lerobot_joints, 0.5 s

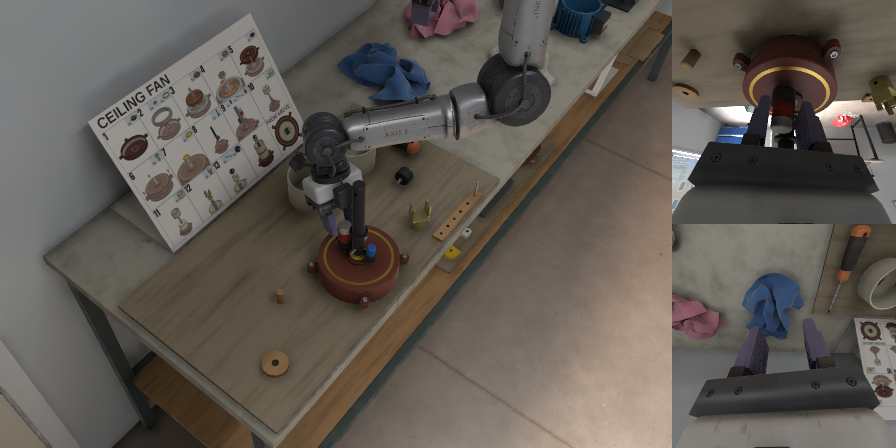R joints -39 11 -48 133 -22 -98 84, 60 -56 247, 0 0 -100, 67 74 0, 45. L joints -1 14 -9 88 -3 -92 113, 370 338 119, -8 31 -95, -97 -24 0, 33. Torso joints 670. Base. Camera 615 1105 1105, -19 -60 -78, -96 30 0
{"right_j1.pos": -38.6, "right_j2.pos": 10.8, "right_j3.pos": -47.9, "right_j4.pos": 133.0, "right_j5.pos": -21.8, "right_j6.pos": -97.7, "right_j7.pos": 84.1, "right_grip.pos": 48, "left_j1.pos": -1.0, "left_j2.pos": 14.4, "left_j3.pos": -9.1, "left_j4.pos": 87.8, "left_j5.pos": -3.1, "left_j6.pos": -91.8, "left_j7.pos": 112.9, "left_grip.pos": 35, "t1.pos": 670.3, "forward.pos": 0.0, "left.pos": 0.0, "turn_left.pos": 0.0}

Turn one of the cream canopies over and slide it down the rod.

{"right_j1.pos": -38.6, "right_j2.pos": 10.8, "right_j3.pos": -47.9, "right_j4.pos": 133.0, "right_j5.pos": -21.9, "right_j6.pos": -97.8, "right_j7.pos": 84.1, "right_grip.pos": 48, "left_j1.pos": 4.2, "left_j2.pos": 9.0, "left_j3.pos": -15.2, "left_j4.pos": 85.1, "left_j5.pos": -12.3, "left_j6.pos": -100.0, "left_j7.pos": 118.6, "left_grip.pos": 35, "t1.pos": 670.1, "forward.pos": 0.0, "left.pos": 0.0, "turn_left.pos": 0.0}
